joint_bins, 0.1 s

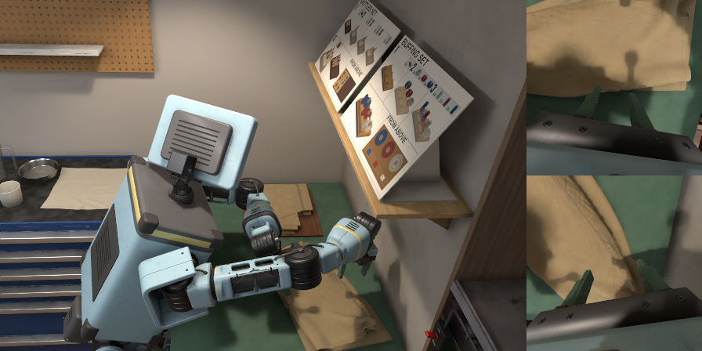R joints 130 16 -110 50 -69 87 -55, 656 -180 103, -8 0 -100, 99 -7 -8, 77. L joints 114 -13 -84 92 62 -99 89, 418 -168 101, 38 -5 -92, -20 -98 -3, 46. Torso joints 375. Base. Camera -33 -1124 1241, 29 78 -56, 95 -32 4

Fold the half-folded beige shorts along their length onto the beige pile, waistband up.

124 124 128 119 128 129 124 178 126 126 125 124 126 128 130 108 128 128 128 128
